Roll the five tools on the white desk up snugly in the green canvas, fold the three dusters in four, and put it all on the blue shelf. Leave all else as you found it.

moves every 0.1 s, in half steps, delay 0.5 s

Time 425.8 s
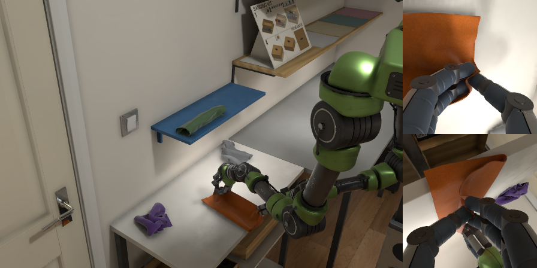C529 R562757554418556512459456420000t500495646i512503647m488503647e684696544 L521756586473589536443455569000t500505646i512497647m488495648e578698475

R500496497 L499496496
R495486486 L493484487501498499500
R488472476 L486472474504496496500
R479460464500498503500 L479460464507492493500
R474452456500496503500 L474454456510492490500
R470454449499494501500 L468454447511490489500
R466456444499494501500 L464458440511490489500
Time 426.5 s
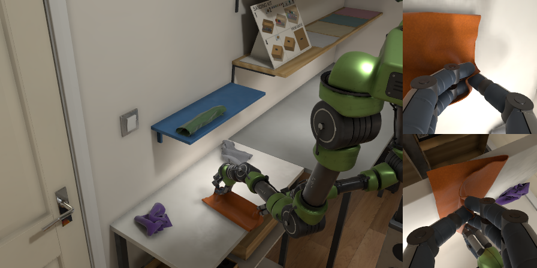C529 R563757554418556512458456420000t500495646i512503647m488503647e684696544 L521756586473589536443455569000t500505646i512497647m488495648e578698475

R461466440497494500500 L461468434511488489500
R459476434497494500500 L459478431512486486500
R457490433497494500500 L456490429512486486500
R456500431497492500500 L454500427512484486500
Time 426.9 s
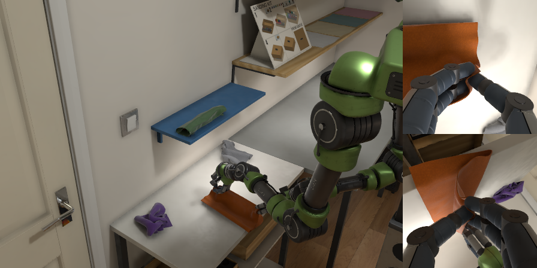C529 R559751549417555511460456420000t500495646i512503647m488503647e681696546 L518750581475589538439455565000t500505646i512497647m488495648e579699469

R456512431497492500500 L453510429510484485500
R456520431499492501500 L453520429510484482500
R457528433499492501500 L453528431509484480500
R459534437497492500500 L454534433509486480500
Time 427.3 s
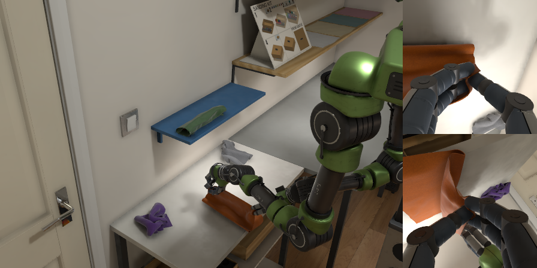C529 R553746540417555508462455419000t500495646i512503647m488503647e674698546 L512745571478588542432455558000t500505646i512497647m488495648e581699463

R461538440496492499500 L457538438507486479500
R464538446494492497500 L460540444506488480500
R470536454 L465536453503490483500
R475530463497494497500 L471532461502494487500
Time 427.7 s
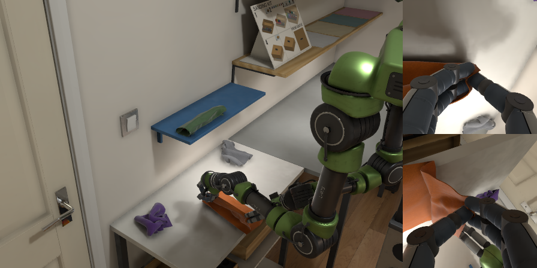C529 R546748529417555504465454418000t500495646i512503647m488503647e665699544 L505747560483587546424459550000t500505646i512497647m488495648e583700459

R485520476 L481520474
L489510486500498497500
hold
hold
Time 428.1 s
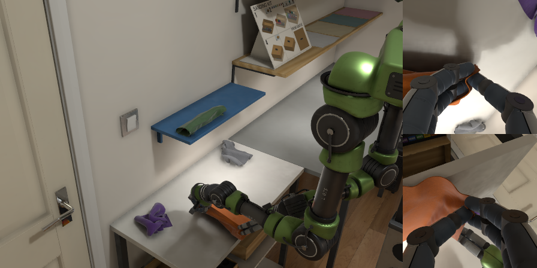C529 R540754520417556500468452418000t500495646i512503647m488503647e657700541 L498753551489587549416466543000t500505646i512497647m488495648e582700459

hold
hold
hold
R511492511501502501500 L511490514500502503500
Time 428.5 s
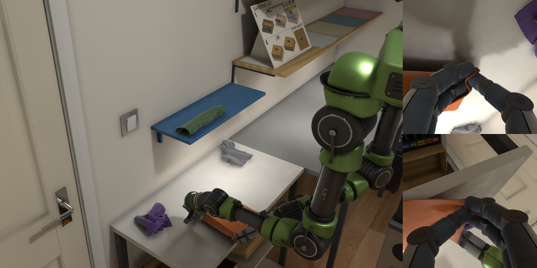C529 R537757516418557498469452418000t500495646i512503647m488503647e654700539 L495757546492587549414469541000t500505646i512497647m488495648e582700459

R519484523 L519482526498502507500
R531478534503504503500 L530476540498506513500
R536474543503506503500 L536472549497508517500
R542472552503506503500 L540472556495510518500
R543474556503508503500 L544472560494512520500
